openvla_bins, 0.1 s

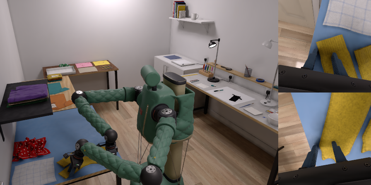R -197 479 1538, -5 92 38, -41 -37 83, 40. L -447 521 1435, -43 89 18, -41 -37 83, 40. Base. Camera 1065, 0 -92 -40

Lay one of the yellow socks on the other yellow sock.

128 129 128 128 128 128 92 128 128 128 128 128 128 92 128 128 128
